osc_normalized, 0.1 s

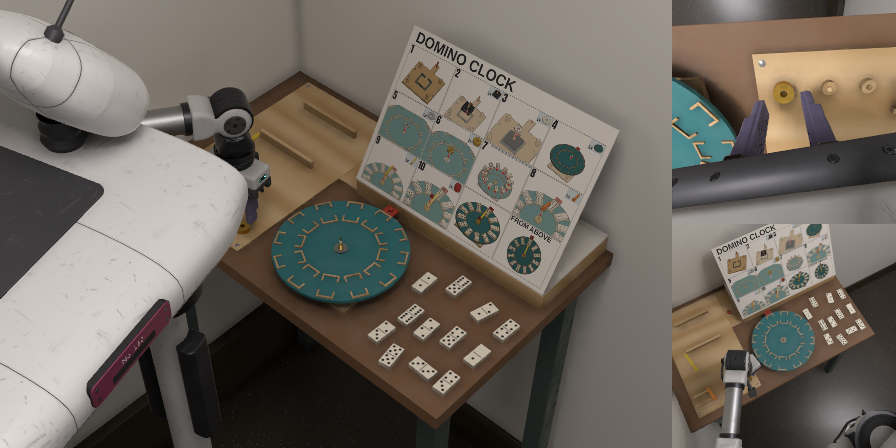R 637 106 45, 0 0 -100, 9 100 0, 35. Base. Camera -527 -735 1422, 62 35 -70, 47 -88 -2

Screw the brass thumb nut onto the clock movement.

[0.000, -0.001, -0.003, 0.003, -0.003, 0.004, 0.36, 0.000, 0.000, 0.000]
